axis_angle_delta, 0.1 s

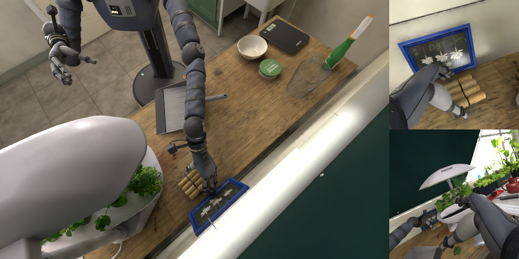R 507 -21 1014, 34 88 -34, 90 -20 38, 96, tips 15 -12 123, 21 106 124, 4 106 125, -13 107 122, -28 104 102. L 820 406 781, 36 -26 -90, -69 -72 -7, 96, tips 15 9 124, 21 -103 125, 4 -103 125, -13 -103 122, -27 -101 104. Camera 885 447 1470, -37 -10 -93, -10 99 -6

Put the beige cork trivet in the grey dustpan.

left position: 0.1 -0.1 -1.1; rotation: -0.24 -0.81 0.54 0.1; thumb: 0.0 0.0 0.1; index: 0.0 0.0 0.0; middle: 0.0 0.0 0.0; ring: 0.0 0.0 0.0; little: 0.0 -0.2 0.0
